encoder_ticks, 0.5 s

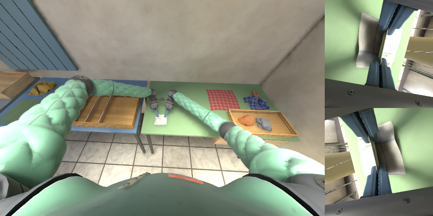R joints 39 20 -57 75 80 -99 -39, 685 -26 840, -58 30 -75, 78 -3 -62, 2. L joints 72 23 -115 74 124 -70 -50, 688 43 841, -60 -25 -76, -79 3 62, 3. Torso joints 917. Base. Head 0 52. Camera 143 0 1668, 61 0 -80, 0 -100 0
2488,2279,1401,2896,2964,918,1607,2,2871,2305,736,2887,3460,1256,1480,3,917,0,0,2048,2049,2640

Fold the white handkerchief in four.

2493,2266,1403,2862,2980,900,1598,0,2859,2293,743,2852,3478,1222,1466,0,917,0,0,2048,2050,2640
